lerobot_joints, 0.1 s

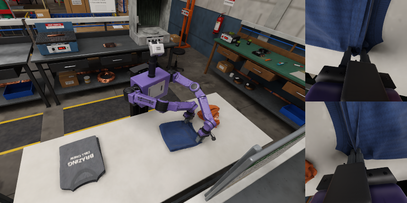R joints 98 -14 65 69 -47 -84 122, 431 147 850, -1 -3 -100, -34 -94 4, 6. L joints 98 5 49 46 115 78 -17, 634 68 852, -4 -16 -99, 37 91 -17, 30. Torso joints 728. Base. Camera 847 -749 1909, -53 52 -67, 66 75 7
{"right_j1.pos": 98.4, "right_j2.pos": -14.4, "right_j3.pos": 65.4, "right_j4.pos": 69.2, "right_j5.pos": -47.3, "right_j6.pos": -83.8, "right_j7.pos": 122.0, "right_grip.pos": 7, "left_j1.pos": 98.0, "left_j2.pos": 4.6, "left_j3.pos": 48.6, "left_j4.pos": 46.2, "left_j5.pos": 114.6, "left_j6.pos": 77.7, "left_j7.pos": -16.6, "left_grip.pos": 32, "t1.pos": 728.5, "forward.pos": 0.0, "left.pos": 0.0, "turn_left.pos": 0.0}

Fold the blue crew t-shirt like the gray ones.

{"right_j1.pos": 98.4, "right_j2.pos": -14.4, "right_j3.pos": 65.4, "right_j4.pos": 69.2, "right_j5.pos": -47.4, "right_j6.pos": -83.7, "right_j7.pos": 121.9, "right_grip.pos": 7, "left_j1.pos": 98.0, "left_j2.pos": 5.2, "left_j3.pos": 48.5, "left_j4.pos": 46.2, "left_j5.pos": 114.5, "left_j6.pos": 77.8, "left_j7.pos": -17.3, "left_grip.pos": 35, "t1.pos": 728.3, "forward.pos": 0.0, "left.pos": 0.0, "turn_left.pos": 0.0}
